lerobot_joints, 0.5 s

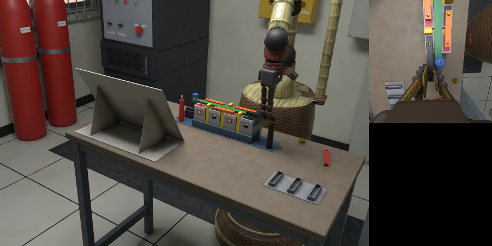R joints -10 -8 31 108 0 48 106, 474 74 144, 0 0 -100, -99 10 0, 15. Torso joints 186. Base. Camera 1799 413 713, -80 -42 -42, -47 88 2
{"j1.pos": -10.1, "j2.pos": -8.2, "j3.pos": 31.0, "j4.pos": 108.5, "j5.pos": -0.5, "j6.pos": 47.8, "j7.pos": 106.4, "grip.pos": 11, "t1.pos": 185.9, "forward.pos": 0.0, "left.pos": 0.0, "turn_left.pos": 0.0}

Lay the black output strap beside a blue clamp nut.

{"j1.pos": -10.1, "j2.pos": -7.9, "j3.pos": 31.4, "j4.pos": 108.6, "j5.pos": -0.3, "j6.pos": 47.1, "j7.pos": 106.3, "grip.pos": 0, "t1.pos": 185.9, "forward.pos": 0.0, "left.pos": 0.1, "turn_left.pos": 0.0}
